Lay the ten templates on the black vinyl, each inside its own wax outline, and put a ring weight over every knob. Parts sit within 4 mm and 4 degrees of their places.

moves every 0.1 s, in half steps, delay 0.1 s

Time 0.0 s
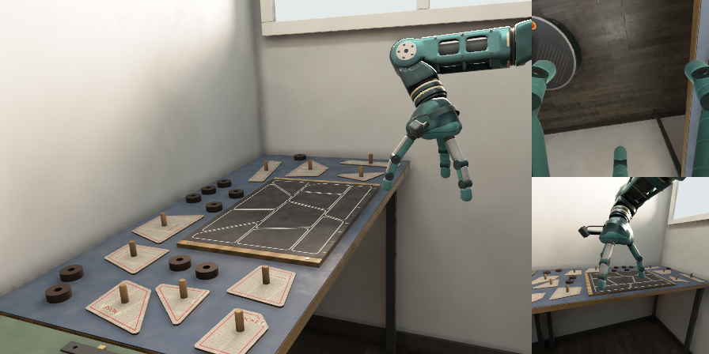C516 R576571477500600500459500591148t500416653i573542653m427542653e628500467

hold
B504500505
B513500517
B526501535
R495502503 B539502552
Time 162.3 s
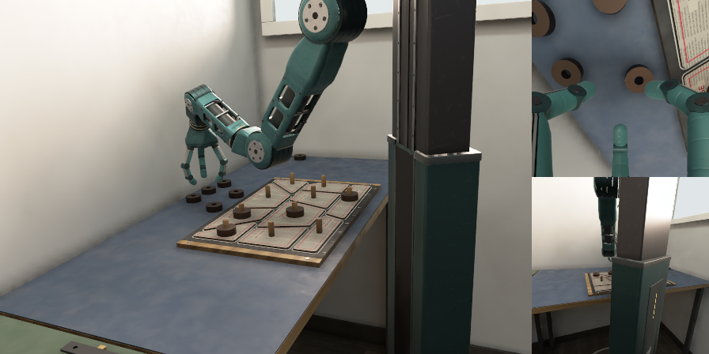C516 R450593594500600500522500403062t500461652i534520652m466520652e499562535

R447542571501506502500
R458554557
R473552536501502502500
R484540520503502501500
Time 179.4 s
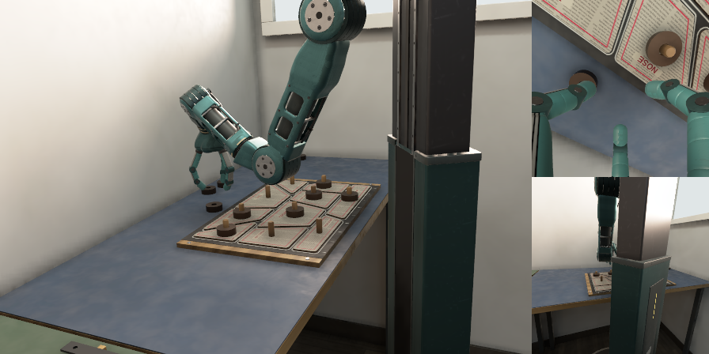C516 R459592570501600500470501404063t500460653i535520652m465520653e502568523

R440500457498478501500
R461498472498486501500
R483498487
R495498496501498502500
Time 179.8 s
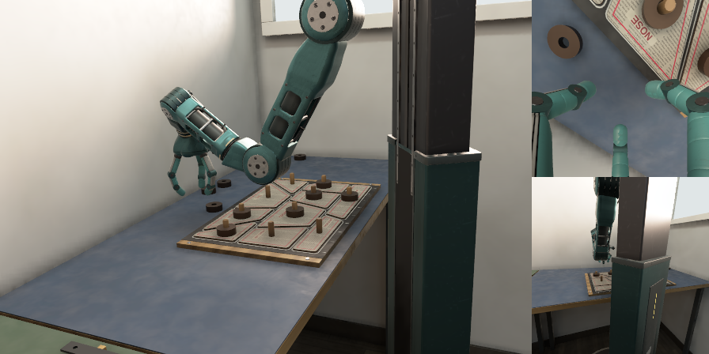C516 R448592562501600500484500401063t500460653i535520652m465520653e497566520

hold
hold
hold
B497500505
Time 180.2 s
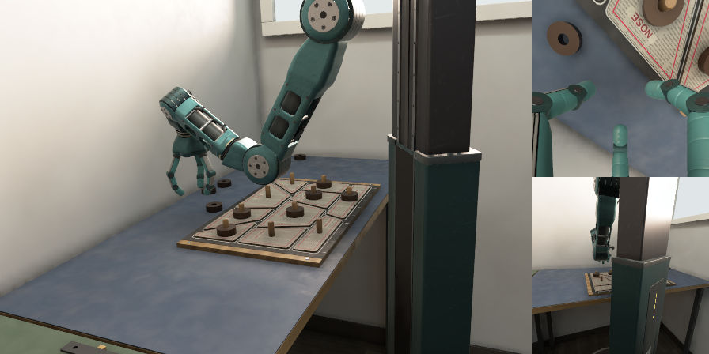C516 R448592562500600500484500401063t500460653i535520652m465520653e497566519

B491500515
R503500501 B484500528
R504498500 B478499539
B473499549
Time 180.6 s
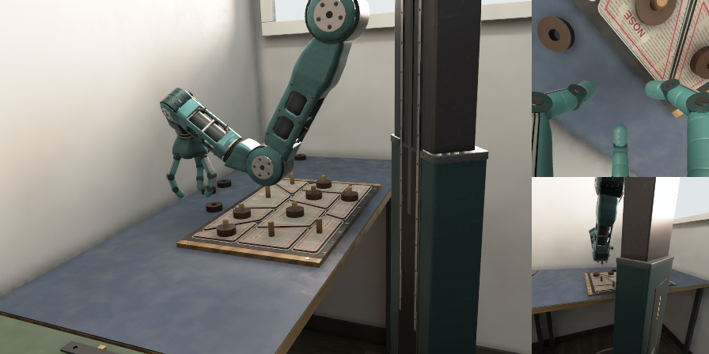C516 R449592558501600500489500401063t500460653i535520652m465520653e500566518

R501498497 B467498557
B462498565
B458497571
B455497577
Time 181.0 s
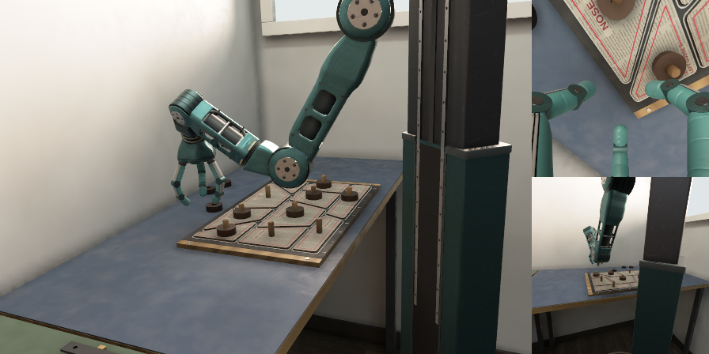C516 R456592541501600501506500400063t500460653i535520652m465520653e511566511

B453496581
R502500499 B452496583
B451496584
B452496581
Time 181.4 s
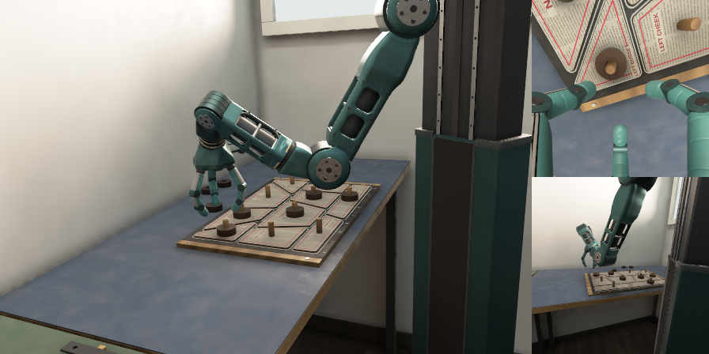C516 R469592520500600501529501404063t500460653i535520652m465520653e529566504

B453496580
B456497576
R498500501 B458497570
B462497564
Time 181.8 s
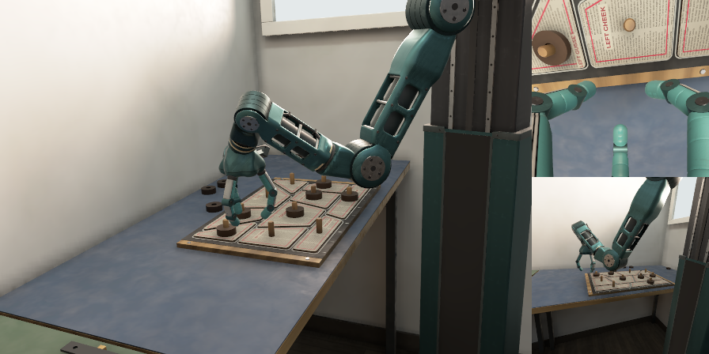C516 R486592505500600501550501413063t500460653i535520652m465520653e548567502

B467498556
R498500501 B473498546
B479499535
R497502499 B485499525
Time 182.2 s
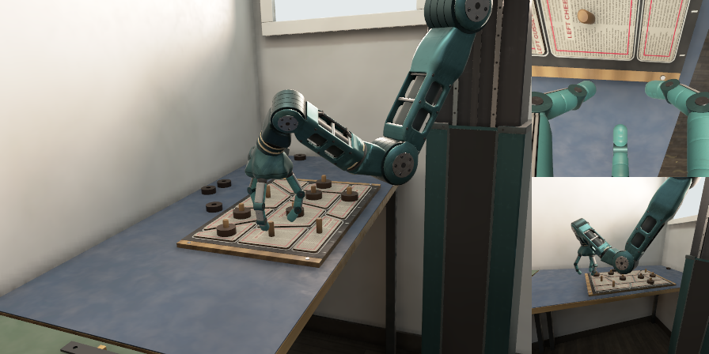C516 R498591497500600501561501421063t500460653i535520652m465520653e562566504

R497502499 B492499514
R497502502 B496499504
B492499492
B483499478
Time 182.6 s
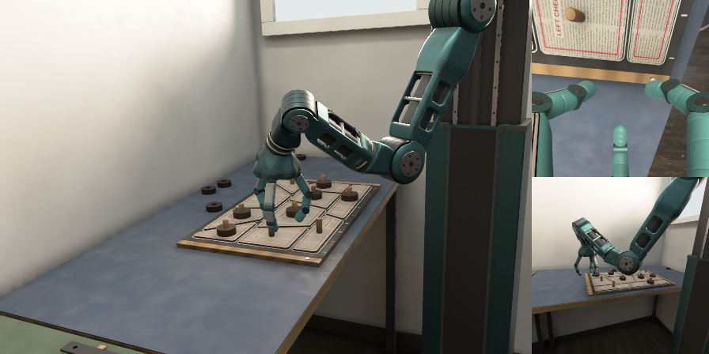C516 R502592496500600501565500424063t500460653i535520652m465520653e566567505

B473500463
B463501448
R503496508 B455502436
R501498506 B448503427
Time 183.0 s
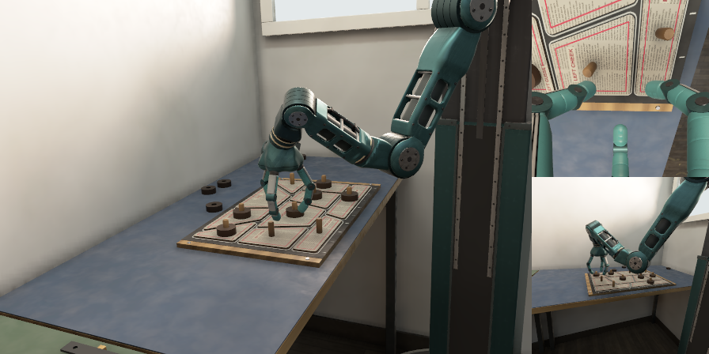C516 R505592512500600501559501419063t500460653i535520652m465520653e570566517

B444504420
R502500499500502500500 B440505416
R503498501 B438505414
B436506414
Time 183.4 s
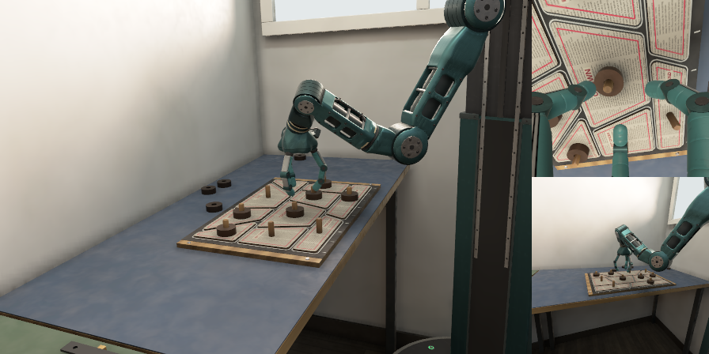C516 R519592559501600501537500407063t500460653i535520652m465520653e581566544

B438506417
B442505422
R500500496 B447505431
B453504439
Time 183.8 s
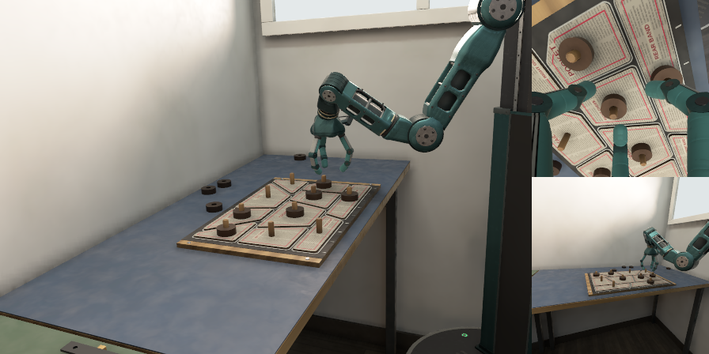C516 R543592599500600500515500401063t500460653i535520652m465520653e600566571

B460503449
B469502463
B479502474
R495502496 B489502487
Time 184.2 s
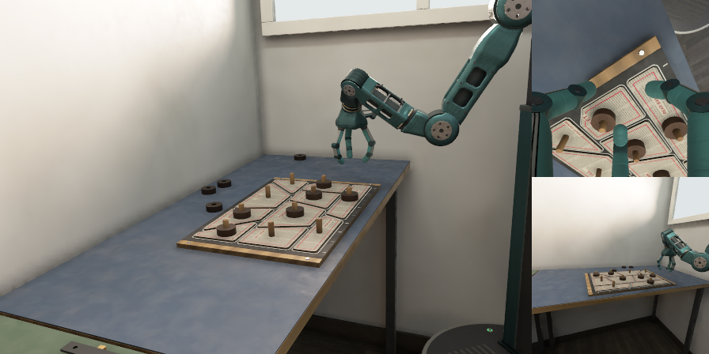C516 R562592620500600500501500400063t500460653i535520652m465520653e616566586

R494502494500498500500 B499501493
B509501489
B519501476
B528500460
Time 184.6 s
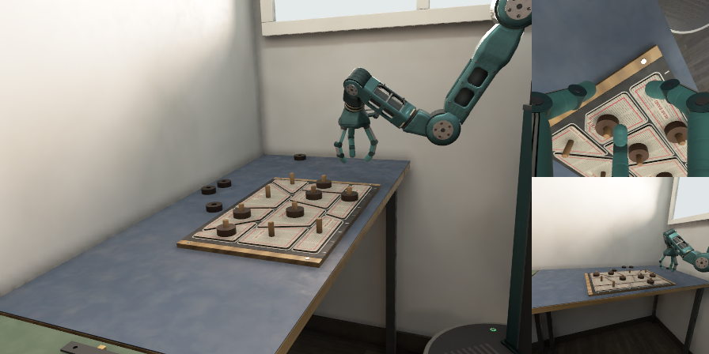C516 R563592622500600500500500400063t500460653i535520652m465520653e618567588

R497502502 B536499446
R498502504 B543498435
B550498428
B555497422
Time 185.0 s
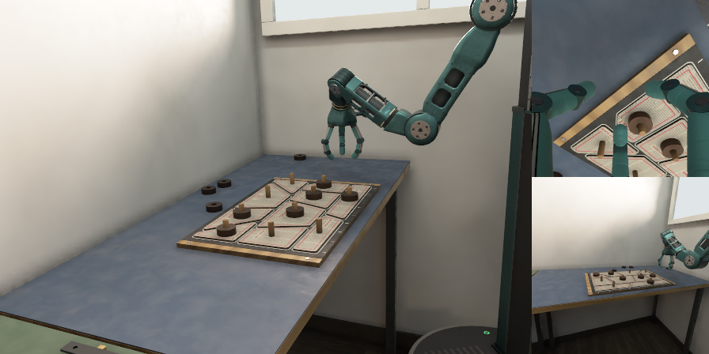C516 R555592635500600500485500401063t500460653i535520652m465520653e606567592

B559496416
B561495411
R499500503500502500500 B563495411
R502500503 B563494413
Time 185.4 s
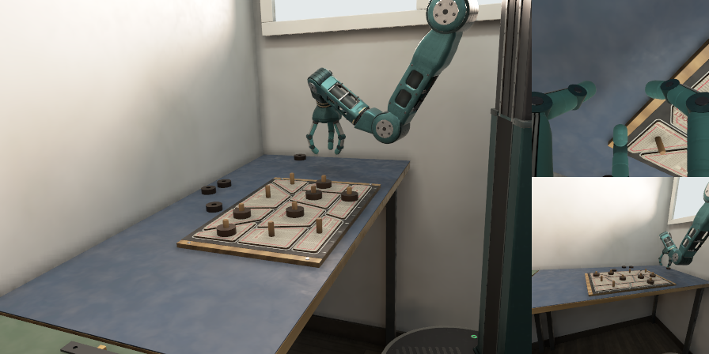C516 R546592658500600500463500407063t500460653i535520652m465520653e587567604

B560494417
B557495422
B552495431
B546496438
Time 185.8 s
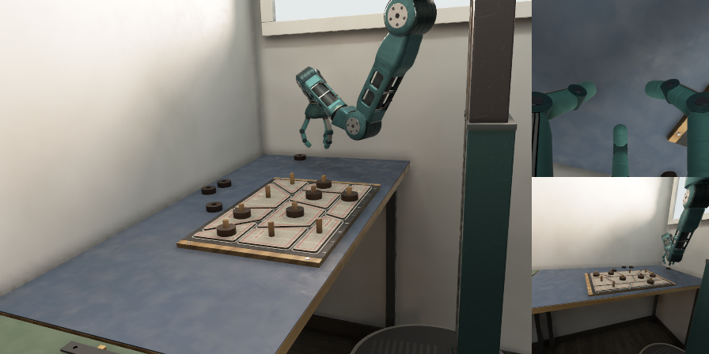C516 R543592683500600500443500418063t500460653i535520652m465520653e570566621

R502500499 B539497448
B532497462
R501498497 B523498472
R501498497500498500500 B513498485
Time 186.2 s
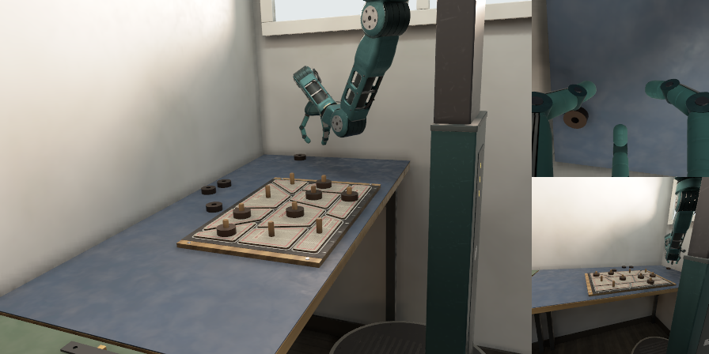C516 R544592697500600500432500427063t500460653i535520652m465520653e561567635

R500498496
hold
hold
hold
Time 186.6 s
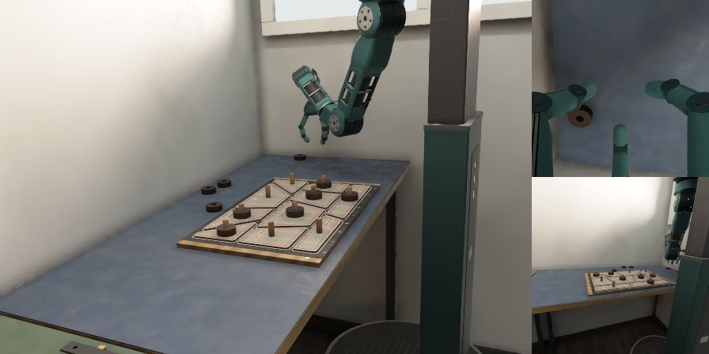C516 R543592700500600500431500428063t500460653i535520652m465520653e559567637

hold
R491504513500502500500 B500500500
R484506527500506500500
R468512551500514500500
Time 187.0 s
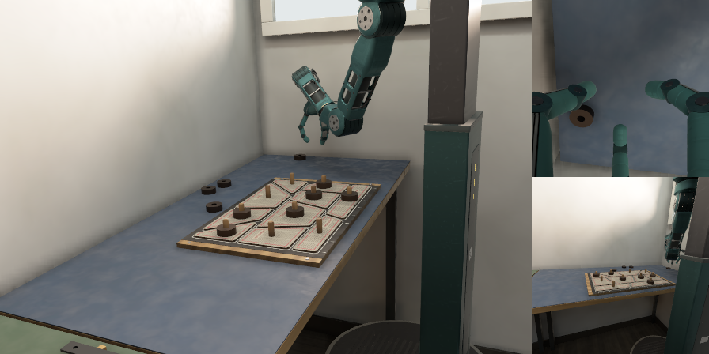C516 R543592700500600500430500428063t500460653i535520652m465520653e559566637

R456518570500520500500
R448522582500522500500
R446528583500524500500
R454540569500524500500
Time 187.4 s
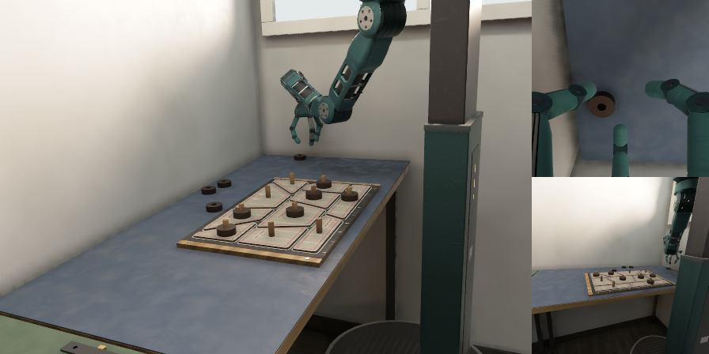C516 R534596715501600499421500438063t500460653i535520652m465520653e553558648

R466548552503524501500
R481546533503518501500
R488536522503514501500
R494520509
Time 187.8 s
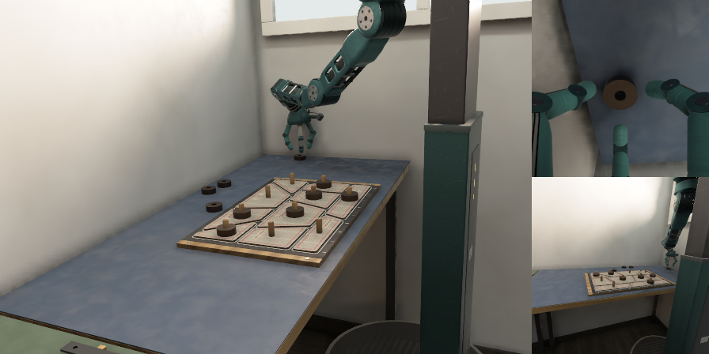C516 R527605725501600499413500451063t500460653i535520652m465520653e545544659

R497508502
hold
hold
R501510497t500503500i498499500m503499500
R501522494t500505500i496498500m504497500
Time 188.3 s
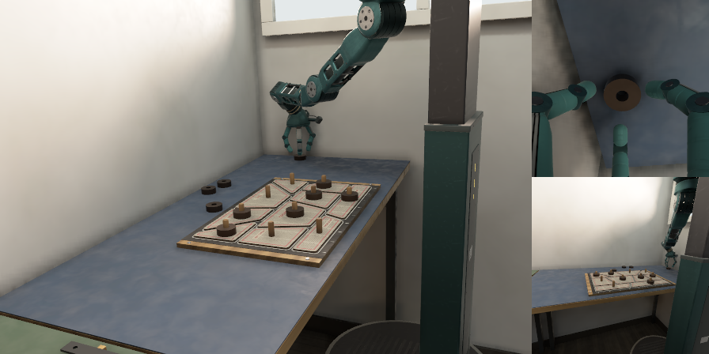C516 R527607726500600500412500453063t500460653i535520652m465520653e544542661

R501528494t500505500
R500526496t500505500i496498500m504497500
R499516498t500505500i496498500m504497500
Rt500505500i496498500m504497500
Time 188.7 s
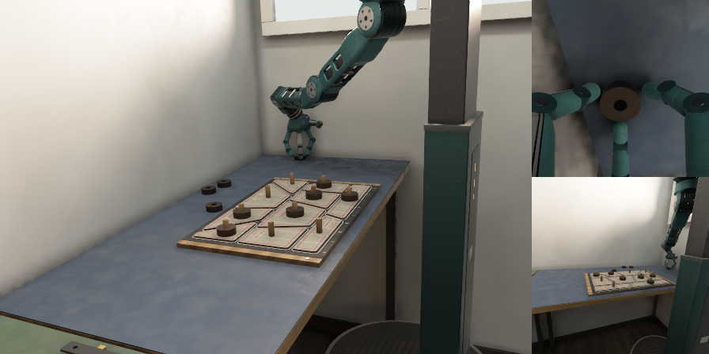C516 R527612725500600500412500453053t500466653i531518652m470518653e544542661

Rt500505500i496498500m504497500
Rt500500499i496498500m504497500
Rt500499500i496498500m501500500
Ri499499500
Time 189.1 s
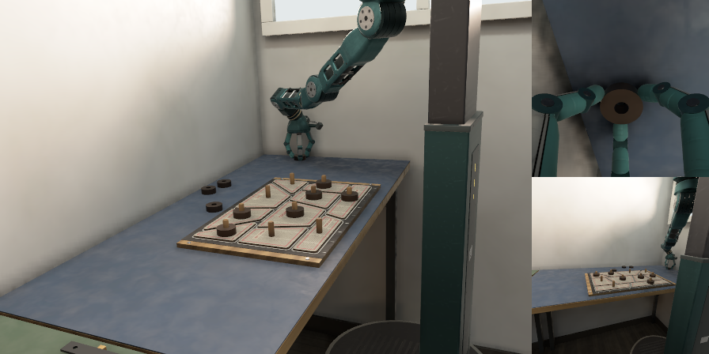C516 R527613725500600500412500453044t500470652i527515652m474515653e544542661

Rt500512496i488493495m513492494
Rt500522491i475486487m526485486
R500496500t500529486i467481479m535480478
R500492500t500527487m533481479
R499482498
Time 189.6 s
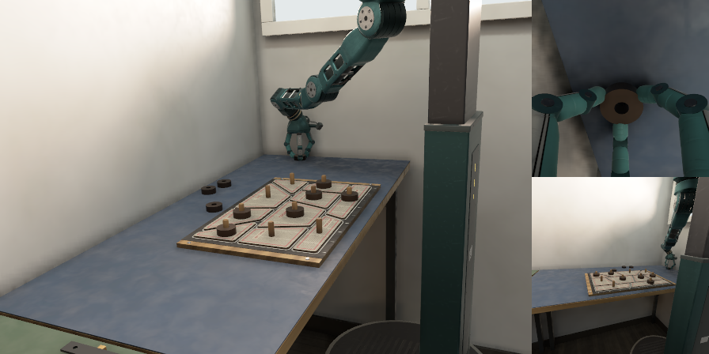C516 R527613725500600500412500453039t500473651i525514652m476514652e544542661

R497470495498496501500m532482480
R492446484498490501500i467481479m532482480
R487426468499484498500
R483420447500476500500
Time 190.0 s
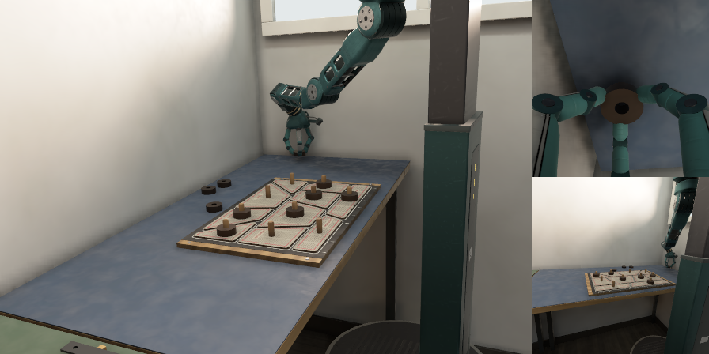C516 R526608724500600499413500451039t500474651i525514652m476514651e545545659

R483426428500468500500
R484448406500460500500
R483468393500456500500
R483484383499454498500
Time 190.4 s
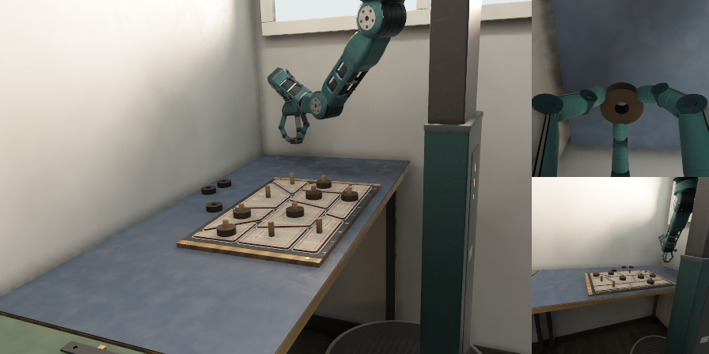C516 R523593713500600500423500436039t500474651i525514652m476514651e546555647

R483492383500454500500m533482480
R485498382498454501500m533483480
R485502382498454501500m533483480
R487502381500454500500m533483480
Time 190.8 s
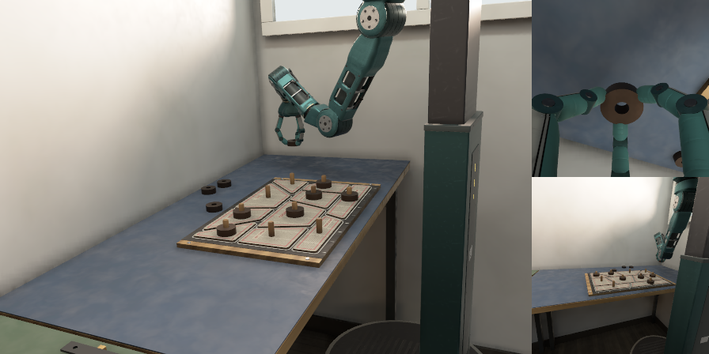C516 R520590689500600501448501415039t500474651i525514652m476514651e551566630

R487500381500452500500m533483480
R490500381498452501500m533483480
R490502381498452501500m533483480
R490506381498452501500m533483480
